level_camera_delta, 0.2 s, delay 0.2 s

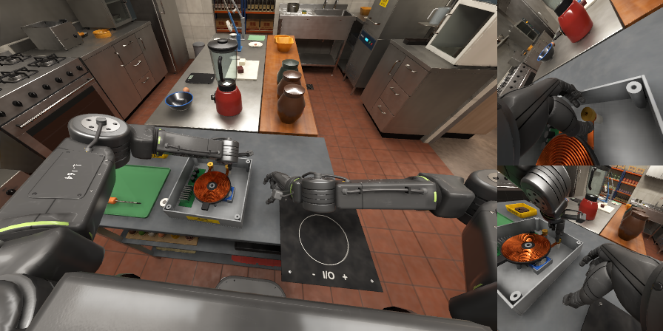R 59 475 269, -43 90 -2, -6 -1 100, 40, tips 12 3 105, 13 75 105, 5 36 62, -8 34 56, -17 33 50. L -89 554 445, 1 100 0, 40 -1 -92, 36, tips 13 -15 104, 20 -64 106, 5 -64 105, -8 -34 55, -18 -32 50. Base. Head 6 52. Camera 628, 0 78 62, 100 0 0

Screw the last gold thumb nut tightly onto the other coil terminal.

R501500500500500500499t500501500i500500500m500500499r500500500l500500500 L501514499500472501500t500500500i500500500r500500500l500500500 B500500500
